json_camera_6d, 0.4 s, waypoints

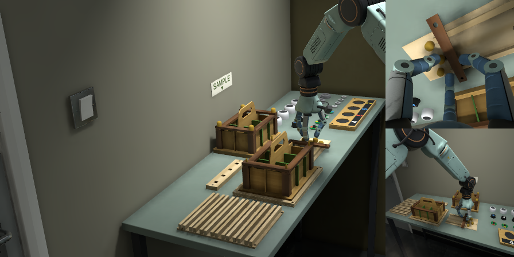R 413 21 1913, 8 93 35, -99 10 -6, 36, tips 0 -26 147, 22 13 146, -22 13 147. Base. Camera 772, -8 -93 -35
{"arm": {"position": [0.413, 0.021, 1.913], "rotation": [0.090, 0.341, -0.936, -0.993, 0.103, -0.059], "gripper": 0.036, "thumb": [0.000, -0.026, 0.147], "index": [0.022, 0.013, 0.146], "middle": [-0.022, 0.013, 0.147]}, "base": [0.000, 0.000, 0.000]}

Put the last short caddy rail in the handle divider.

{"arm": {"position": [0.414, 0.020, 1.914], "rotation": [-0.003, 0.350, -0.937, -0.997, 0.070, 0.029], "gripper": 0.036, "thumb": [0.000, -0.026, 0.147], "index": [0.022, 0.013, 0.146], "middle": [-0.022, 0.013, 0.146]}, "base": [0.000, 0.000, 0.000]}
